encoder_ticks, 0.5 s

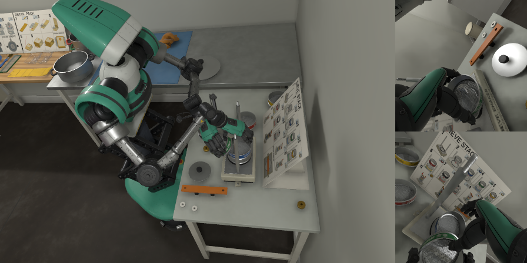R joints 43 26 -36 111 25 -90 32, 536 -99 175, -1 -1 -100, 99 17 -1, 84, tips 15 -3 124, 21 96 125, 4 96 125, -12 96 121, -27 96 106. L joints 52 18 -69 111 21 -65 -6, 454 -115 138, 52 6 -85, -23 97 -6, 96, tips 15 13 122, 22 -107 123, 3 -106 125, -13 -101 122, -28 -100 105. Torso joints 232. Base. Camera 665 -812 1113, -25 60 -76, 97 21 -16
2542,2346,1643,3307,2332,1020,2414,84,15,-3,124,21,96,125,4,96,125,-12,96,121,-27,96,106,2636,2255,1267,3313,2288,1309,1978,96,15,13,122,22,-107,123,3,-106,125,-13,-101,122,-28,-100,105,232,0,0,2048

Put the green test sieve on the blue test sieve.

2542,2346,1643,3307,2331,1020,2414,82,15,-2,125,21,96,125,4,96,125,-12,97,121,-28,97,107,2637,2256,1269,3320,2289,1301,1980,90,15,-14,127,21,-92,128,4,-97,126,-12,-99,123,-28,-101,104,232,0,0,2048
